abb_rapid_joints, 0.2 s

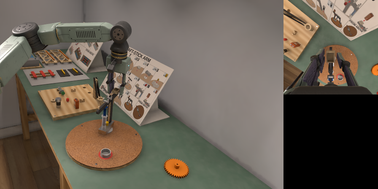R joints -39 108 76 98 76 101 96, 718 -99 157, 8 6 -100, 36 -93 -3, 36. Torso joints 607. Base. Camera 82 -665 560, 74 51 -44, 61 -78 13
MoveAbsJ [-38.8,107.8,76.3,98.4,75.6,101.2,96.5], vmax, fine, tool0;
g_MoveTo 36.5;
Set_torso [607.3];
Set_base [0.0,0.0,0.0];

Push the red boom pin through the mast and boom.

MoveAbsJ [-38.8,108.6,75.5,97.6,74.8,102.1,96.9], vmax, fine, tool0;
Set_base [-0.1,0.0,0.0];
